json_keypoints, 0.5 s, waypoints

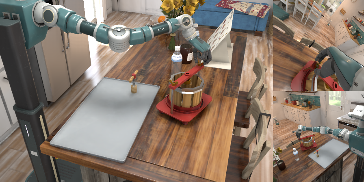R 280 -849 227, 2 0 -100, -8 -100 0, 25, tips 10 26 125, 24 65 126, 7 67 125, -10 40 66, -22 39 59. Base. Camera -1012 -1026 904, 77 32 -56, 37 -93 -2
{"arm": {"points": [277.6, -848.8, 346.7, 282.1, -826.2, 226.8, 278.7, -871.0, 226.6], "thumb": [10.4, 25.9, 124.8], "index": [24.1, 64.9, 125.5], "middle": [6.9, 66.9, 125.4], "ring": [-9.9, 40.2, 65.9], "little": [-21.6, 39.1, 59.3]}, "base": [0.0, 0.0, 0.000]}

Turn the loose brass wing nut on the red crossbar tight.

{"arm": {"points": [277.7, -850.3, 346.8, 282.2, -835.0, 226.9, 278.7, -864.6, 226.7], "thumb": [23.1, 33.5, 123.3], "index": [23.6, 64.4, 125.1], "middle": [5.8, 63.5, 124.8], "ring": [-10.0, 40.2, 65.8], "little": [-21.4, 39.3, 58.4]}, "base": [0.1, 0.0, 0.000]}
